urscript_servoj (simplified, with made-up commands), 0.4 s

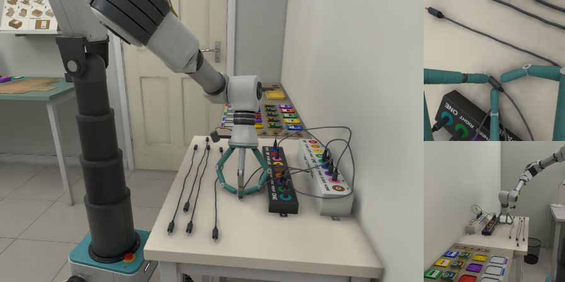R joints 66 24 -114 91 57 -79 -15, 515 -159 -15, 5 -35 -93, -10 93 -36, 23, tips 0 -18 167, 17 9 167, -14 9 167. Torso joints 514. Base. Camera 611 -817 426, -24 90 -38, 97 25 0
servoj([1.1603, 0.4181, -1.9892, 1.5845, 1.0016, -1.3787, -0.2562])
rq_move(222)
set_thumb([0.000, -0.018, 0.167])
set_index([0.017, 0.009, 0.167])
set_middle([-0.014, 0.009, 0.167])
set_torso([0.514])
set_base([0.000, 0.000, 0.0000])

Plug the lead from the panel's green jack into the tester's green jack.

servoj([1.1573, 0.4119, -1.9884, 1.5643, 1.0138, -1.3799, -0.2665])
rq_move(234)
set_thumb([0.000, -0.017, 0.168])
set_index([0.011, 0.006, 0.167])
set_middle([-0.011, 0.006, 0.168])
set_base([0.000, 0.000, -0.0001])
